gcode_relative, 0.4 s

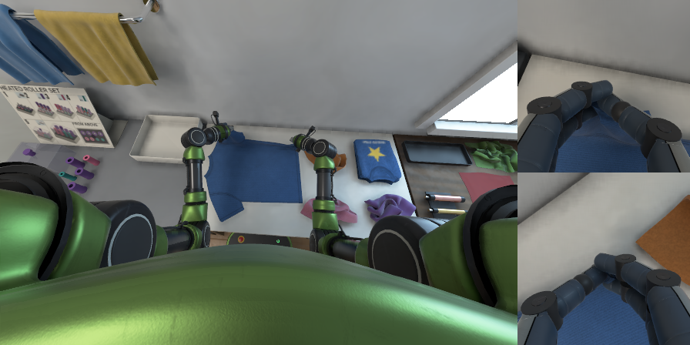R 600 -172 846, 52 -1 -85, -39 -89 -23, 0, tips 0 -5 145, 12 0 145, -12 5 148. L 625 188 927, 76 -1 -65, 5 -100 7, 0, tips 0 2 146, 12 -1 145, -12 -9 148. Base. Head 3 66. Camera 93 3 1600, 41 2 -91, 5 -100 0

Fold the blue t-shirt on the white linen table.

T1 G91 G1 X-23.1 Y-1.2 Z0.2 A-3.1 B-6.6 C4.0 S0.0
T2 G91 G1 X-63.1 Y-2.3 Z1.8 A0.2 B-3.6 C0.0 S0.0
